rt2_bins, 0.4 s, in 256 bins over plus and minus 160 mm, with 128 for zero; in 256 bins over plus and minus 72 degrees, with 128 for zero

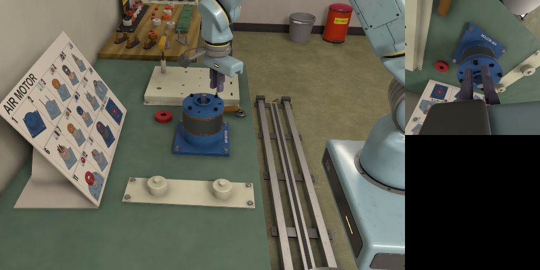R 465 -229 133, 0 0 -100, -70 72 0, 15. Base. Camera 463 624 574, 3 -81 -58, -100 -5 2

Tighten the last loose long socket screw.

0 136 140 136 129 128 217 204 128 128 128
